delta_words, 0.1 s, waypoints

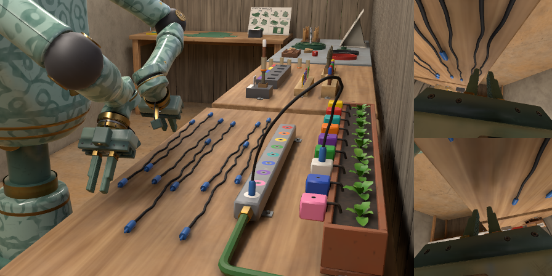R -220 389 947, -15 76 -63, 97 -2 -25, 18. L -107 386 1387, 17 76 63, -96 0 26, 18. Base. Camera 439, 0 29 96, 100 0 0

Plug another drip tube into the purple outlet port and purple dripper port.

R left 1 L up 1 tipaway 0 B499521499
